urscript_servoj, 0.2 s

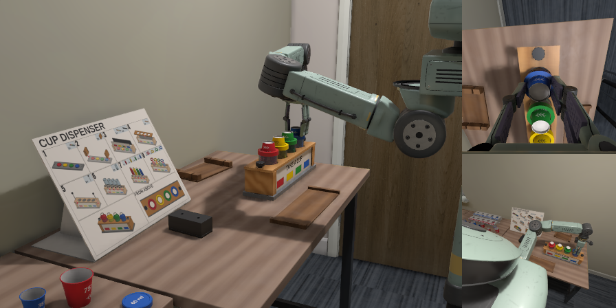R joints -5 107 87 88 73 93 11, 641 -360 148, 1 0 -100, -100 9 -1, 47. Torso joints 618. Base. Camera 125 1189 507, 42 -87 -26, -90 -44 -1
servoj([-0.0828, 1.8666, 1.5237, 1.5372, 1.2800, 1.6230, 0.1881])
rq_move(156)
set_torso([0.618])
set_base([0.000, 0.000, 0.0000])

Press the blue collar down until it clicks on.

servoj([-0.0808, 1.8459, 1.5463, 1.5462, 1.2961, 1.6038, 0.1850])
rq_move(157)
set_torso([0.617])
set_base([0.000, 0.000, -0.0002])
